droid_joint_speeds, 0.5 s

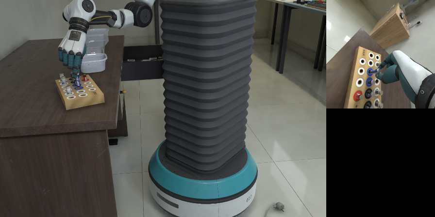R joints 29 4 77 -158 70 131, 589 -101 819, 14 -15 -98, 73 68 0, 3, tips 15 34 124, 16 59 126, 7 45 66, -10 42 58, -21 41 53. Torso joints 343. Base. Camera 1106 797 1141, -65 -63 -42, -68 73 -3

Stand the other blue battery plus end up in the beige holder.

[0.01, 0.00, -0.03, 0.00, -0.02, -0.01, 1.00, 0.000, 0.000, 0.000, 0.000, 0.000, 0.000, 0.000, 0.000, 0.000, 0.000, 0.000, 0.000, 0.000, 0.000, 0.000, 0.000, 0.000, 0.000, 0.000]
